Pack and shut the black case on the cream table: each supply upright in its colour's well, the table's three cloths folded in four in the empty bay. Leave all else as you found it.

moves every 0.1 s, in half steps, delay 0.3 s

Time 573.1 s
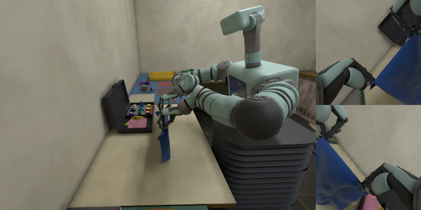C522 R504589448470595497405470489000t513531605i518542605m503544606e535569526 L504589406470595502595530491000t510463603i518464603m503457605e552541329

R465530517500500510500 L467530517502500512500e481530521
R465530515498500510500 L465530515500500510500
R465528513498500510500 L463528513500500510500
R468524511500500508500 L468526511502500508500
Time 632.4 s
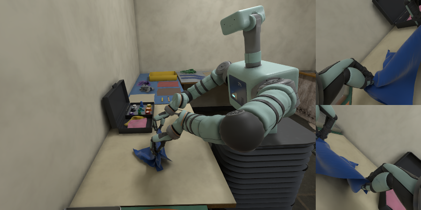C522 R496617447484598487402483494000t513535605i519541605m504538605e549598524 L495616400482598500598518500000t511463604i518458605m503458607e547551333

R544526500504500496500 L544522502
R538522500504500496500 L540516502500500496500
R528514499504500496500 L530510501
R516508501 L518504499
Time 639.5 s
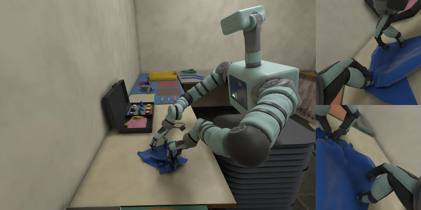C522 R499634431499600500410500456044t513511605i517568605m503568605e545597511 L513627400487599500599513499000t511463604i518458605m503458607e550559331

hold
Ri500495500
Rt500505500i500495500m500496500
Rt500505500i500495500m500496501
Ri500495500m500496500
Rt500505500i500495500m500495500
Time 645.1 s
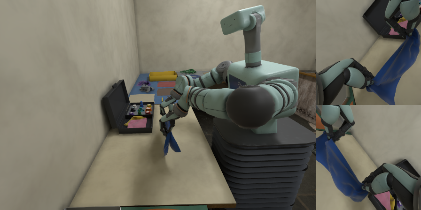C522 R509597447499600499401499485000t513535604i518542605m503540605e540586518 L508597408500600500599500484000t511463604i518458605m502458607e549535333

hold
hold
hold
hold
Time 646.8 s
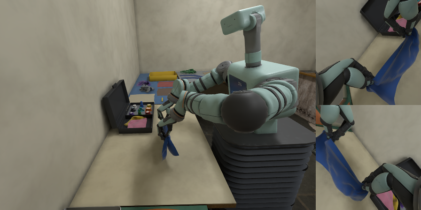C522 R505604448503600501401503485000t513535604i518542605m503540605e541589518 L505603408503600499599497484000t511463604i518458605m502458607e547538334

R467524513500500494500 L468526511498500494500
R465524513500500494500 L468526511500500494500
R466524511500500496500 L466526511498500496500
R468526509500500496500 L466524509498500496500
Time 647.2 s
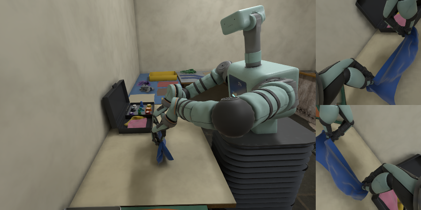C522 R499610449507600501401507486000t513535604i518542605m503540605e543591518 L499610409506600499598493484000t511463604i518458605m502458607e543543338

R468526507502500496500 L466524507500500496500
R466524505502500496500 L466524505500500496500
R466522505500500494500 L466524505498500496500
R464524507500500494500 L466526505498500494500
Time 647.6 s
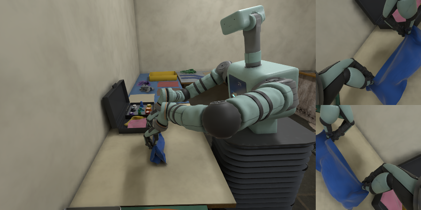C522 R492617451511599501402511485000t513535604i518542605m503540605e543592518 L491616411511599498598489484000t511463604i518458605m502458607e539548343

R464524505500500496500 L464526505498500494500
R466524505500500496500 L464524505500500496500
R466522505500500496500 L464522503500500496500
R466522503500500496500 L464522503498500496500
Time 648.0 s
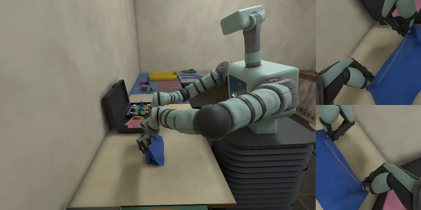C522 R482624453517599502402517486000t513535604i518542606m503540605e542590515 L482624412517599497597483484000t511463604i518458605m502458607e536552349

R468518501500500496500 L468518501498502496500
R472514501502500496500 L474514501
R480510501 L482510501500500498500
R490504502 L488504500
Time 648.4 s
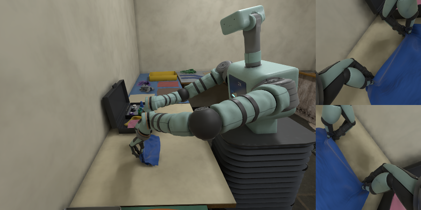C522 R474629453521598503403521485000t513535604i518542606m503540605e540589510 L474629413521598496596479484000t511463604i518458605m502458607e533557355

hold
R502496500
hold
hold
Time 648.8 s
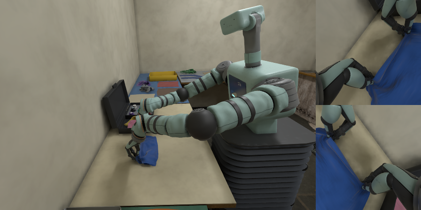C522 R470632453522597504404522486000t513535604i518542606m503540605e538586506 L470632413523597496596477484000t511463604i518458605m502458607e532560360

R502498502t506537475i496472483 L500498500t508463475i496527483
R500498502t504528484i497481489m501494495 Lt506474484i497518490m502511492
R498496502t501506496i499499497m500506499 L500496500t503496497i499500498m501497497
R498496500t500489500i499512500m500514500 L498496500t502513501i500485501m501485500
R500496500t500485501i499513499m499516501 Lt503517501i499484500m501485499
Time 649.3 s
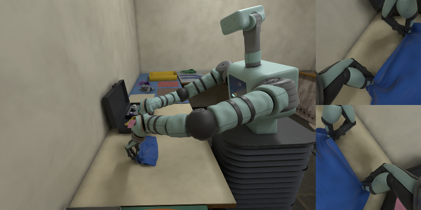C522 R470632453522598504404522486000t513535604i518542606m504540605e538586506 L470632413522597496596477484000t511463604i518458605m502458607e532560360

Rt500483501i499513499m499513501 Lt503518502i499486500m501489499
Rt500492501i500506500m499505501 Lt501508501i499495500m501497499
Rt500498500i500501500 Lt500502500i500500499
Rm500499500 Li500502500
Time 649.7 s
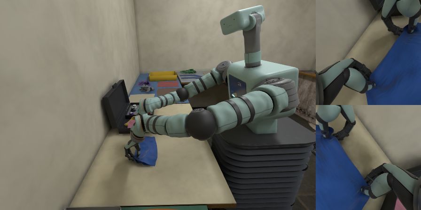C522 R469632453522597504404522486015t513526604i518554605m504555605e538586505 L469632413522597496596477484017t513474604i518445606m503444606e532560360

Rt500501500 Lm500501500
Lt500499500
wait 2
R496486502498500502500 L498490500500500502500e496494506
R492474502498498506500 L494480500500500504500
R492458500498492510500 L490466496502500508500
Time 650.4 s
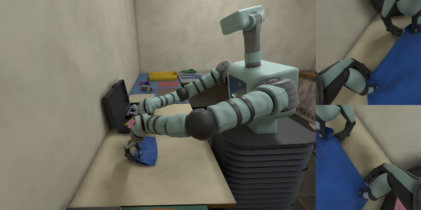C522 R469632453522598504404522486023t513522604i517557605m503557605e538586505 L469632413522597496596477484022t513478604i517443605m504443605e532560360

R494446496497484514500 L490452492502502512500
R500446494495478514500 L498448488501504514500
R508452494496472512500 L507448482503504514500
R512460492498470512500 L513448479504506512500
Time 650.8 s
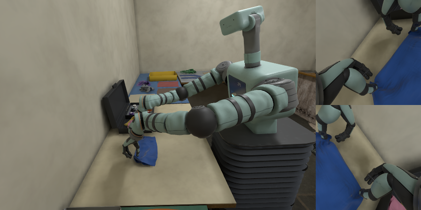C522 R467626453516599503403517481023t513522604i517557605m503557605e537585507 L467627412518598497597482483022t513478604i517443605m504443605e532557359

R514466491498470510500 L517450477502508512500
R514478489496470506500 L525460473502508508500
R517488485496468504500 L531470469502508504500
R517494483498468502500 L535476465500510502500
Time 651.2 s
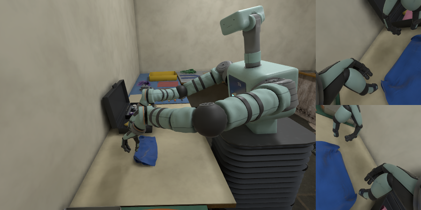C522 R468616451506600503408507461023t513522604i517557605m503557605e537584512 L468616408507600498597492479022t513478604i517443605m504443605e535552351

R519496483498468502500 L539478466500510502500
R519494483498468502500 L539478466502510502500
R519494485498468502500 L539478466502510500500
R519494483498468500500 L539480466500510500500
